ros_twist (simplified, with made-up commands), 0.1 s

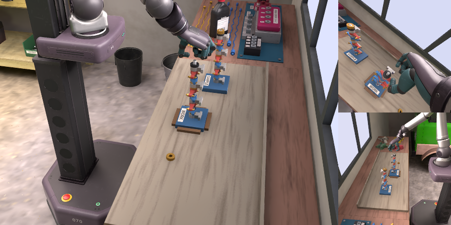R 486 -138 289, -5 20 -98, 96 28 0, 24, tips 16 20 106, 17 73 108, 7 44 74, -10 40 66, -22 39 60. Base. Camera 662 -1207 864, -19 78 -59, 97 24 0

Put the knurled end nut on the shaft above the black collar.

twist: {linear: {x: 0.000, y: 0.000, z: 0.000}, angular: {x: 0.00, y: 0.00, z: 0.00}}
gripper: {position: 0.026}
thumb: {thumb_x: 0.009, thumb_y: -0.021, thumb_z: 0.045}
index: {index_x: -0.010, index_y: 0.040, index_z: 0.050}
middle: {middle_x: 0.000, middle_y: 0.000, middle_z: 0.000}
ring: {ring_x: 0.000, ring_y: 0.000, ring_z: 0.000}
little: {little_x: 0.000, little_y: 0.000, little_z: 0.000}
cmd_vel: {linear: {x: 0.000, y: 0.000}, angular: {z: 0.00}}
